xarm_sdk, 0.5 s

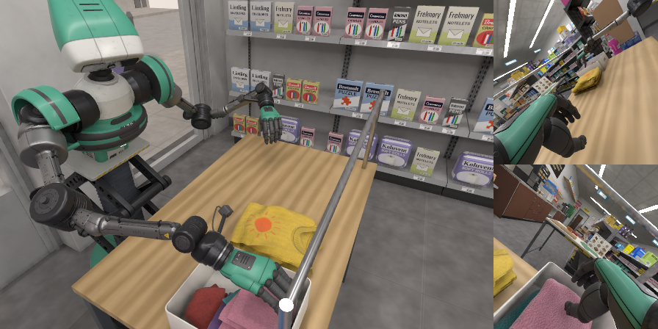R 811 -273 104, 44 4 -90, 89 7 44, 37, tips 15 21 124, 21 73 126, 4 73 126, -12 73 122, -27 75 110. L 524 317 117, 23 -34 -91, -53 75 -41, 32, tips 15 -23 125, 21 -70 126, 4 -71 125, -12 -71 122, -28 -73 109. Base. Camera 931 -614 666, -40 74 -55, 89 46 -2
right.set_servo_cartesian([811.1, -272.5, 104.2, 153.8, -0.1, 94.7])
right.set_gripper_position(327)
right.move_thumb(14.8, 21.1, 124.5)
right.move_index(21.4, 73.0, 125.7)
right.move_middle(4.1, 73.0, 125.8)
right.move_ring(-12.5, 73.3, 121.7)
right.move_little(-27.0, 75.3, 109.6)
left.set_servo_cartesian([523.5, 317.1, 117.2, -155.8, -0.6, -145.1])
left.set_gripper_position(287)
left.move_thumb(14.7, -23.3, 124.5)
left.move_index(21.3, -70.2, 125.8)
left.move_middle(3.9, -71.1, 125.5)
left.move_ring(-12.3, -71.4, 121.5)
left.move_little(-27.7, -73.2, 109.2)
base.move(0.0, 0.0, 0.0)

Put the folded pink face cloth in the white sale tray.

right.set_servo_cartesian([799.8, -271.9, 134.7, 156.5, 0.1, 94.7])
right.set_gripper_position(356)
right.move_thumb(14.8, 18.7, 124.5)
right.move_index(21.4, 73.9, 125.7)
right.move_middle(4.1, 73.6, 125.8)
right.move_ring(-12.5, 75.0, 121.7)
right.move_little(-27.5, 77.3, 109.6)
left.set_servo_cartesian([523.5, 317.1, 117.3, -155.8, -0.6, -145.0])
left.set_gripper_position(285)
left.move_thumb(14.8, -23.0, 124.6)
left.move_index(21.3, -70.3, 125.8)
left.move_middle(3.9, -71.2, 125.4)
left.move_ring(-12.3, -71.5, 121.5)
left.move_little(-27.6, -73.4, 109.2)
base.move(0.0, 0.2, 0.0)
